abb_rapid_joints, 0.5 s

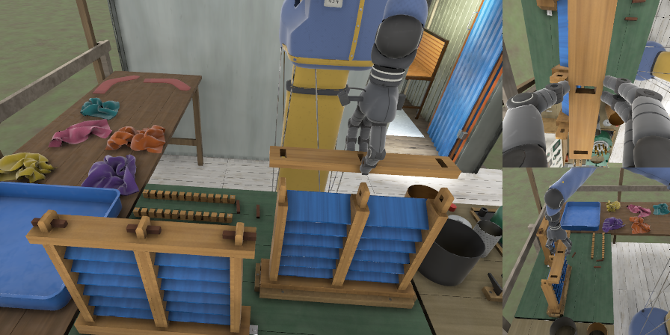R joints 109 20 -115 89 -72 18 -22, 843 -61 1224, 0 0 -100, -100 0 0, 54, tips 0 -40 176, 15 37 178, -15 37 178. Torso joints 928. Base. Camera 1441 -306 1613, -81 -2 -59, -5 100 4
MoveAbsJ [109.0,19.7,-115.0,88.7,-72.1,17.9,-22.3], vmax, fine, tool0;
g_MoveTo 53.9;
Set_thumb [0.0,-39.6,176.3];
Set_index [15.2,37.0,177.9];
Set_middle [-15.2,36.7,177.5];
Set_torso [928.0];
Set_base [0.0,0.0,0.0];

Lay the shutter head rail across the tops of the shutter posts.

MoveAbsJ [107.8,15.8,-116.5,77.8,-72.9,21.3,-29.2], vmax, fine, tool0;
g_MoveTo 39.5;
Set_thumb [0.0,-17.1,170.5];
Set_index [15.2,18.5,173.6];
Set_middle [-15.2,18.7,173.2];
Set_base [-0.1,0.0,0.0];
